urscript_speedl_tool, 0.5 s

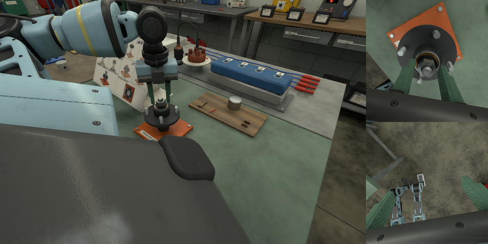R 401 122 -237, 0 100 0, 39 0 -92, 110. L -73 297 442, 0 100 0, 99 0 17, 38. Base. Head 67 42. Camera 437, 0 67 74, 100 0 0

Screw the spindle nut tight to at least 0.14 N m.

speedl(in_tool([0.000, 0.000, 0.000, 0.00, 0.00, 0.00]), a=5) # right
rq_move(0) # right
speedl(in_tool([0.001, 0.000, -0.002, 0.00, 0.00, -0.84]), a=5) # left
rq_move(167) # left
set_base([0.000, 0.000, 0.000])
set_head([0.00, 0.00])
